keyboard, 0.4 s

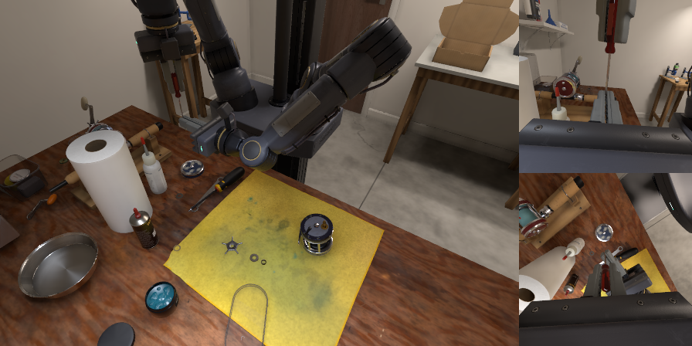R -193 310 618, 1 100 0, 90 -1 43, 12. L -186 402 611, -82 0 57, 57 0 82, 2. Base. Camera 594, 0 69 73, 100 0 0

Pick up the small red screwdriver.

R> x12 L> z22
